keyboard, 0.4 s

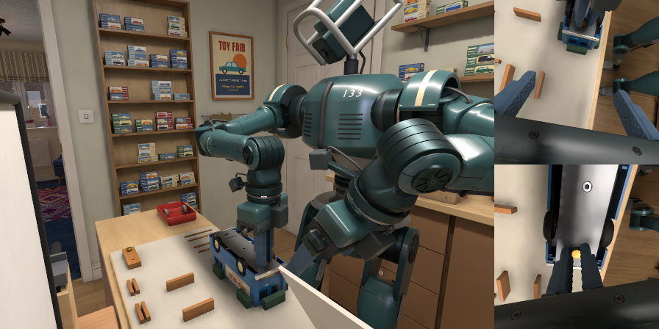R 27 294 499, 0 100 0, 59 0 81, 11. L 107 226 379, -31 82 48, 84 0 54, 100. Base. Camera 390, 0 21 98, 100 2 0

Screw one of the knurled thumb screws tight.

R> q15 z15
